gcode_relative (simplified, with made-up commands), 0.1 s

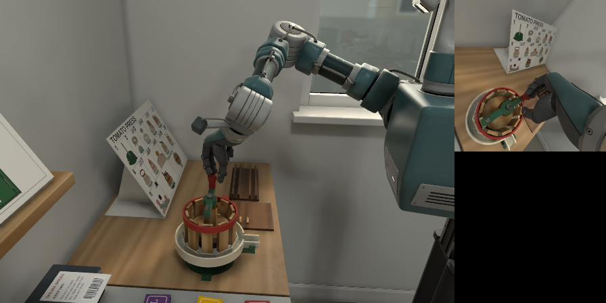R 490 19 234, 2 -1 -100, 70 -71 2, 28, tips 15 25 124, 23 68 125, 6 69 125, -10 40 66, -21 39 60. Base. Camera 292 682 609, 23 -88 -42, -97 -26 2

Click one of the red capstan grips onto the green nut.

G91 G1 X0.0 Y0.0 Z0.0 A0.0 B0.0 C0.0 S32.8
